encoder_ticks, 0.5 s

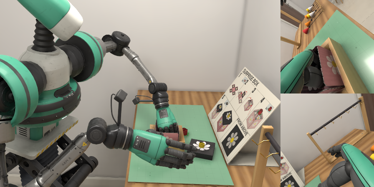R joints 13 20 -13 136 16 -61 83, 507 -74 232, 44 80 -40, 88 -48 2, 96, tips 15 -12 123, 21 106 124, 4 106 125, -13 107 122, -28 104 102. L joints -55 92 35 124 -91 30 136, 403 265 25, 21 10 -97, -37 93 2, 0, tips 15 -40 124, 18 -50 125, 7 -44 66, -10 -42 58, -22 -41 53. Torso joints 229. Camera 637 -757 654, -30 88 -37, 94 33 1
2191,2272,1895,3601,2234,1348,2993,96,15,-12,123,21,106,124,4,106,125,-13,107,122,-28,104,102,1425,3098,2448,3459,1011,2389,3594,0,15,-40,124,18,-50,125,7,-44,66,-10,-42,58,-22,-41,53,229

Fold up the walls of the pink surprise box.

2195,2270,1894,3599,2234,1347,2993,96,15,-12,123,21,106,124,4,106,125,-13,107,122,-28,104,102,1497,3124,2349,3447,1020,2352,3590,0,16,-48,123,18,-45,124,7,-44,67,-10,-42,59,-21,-40,53,229
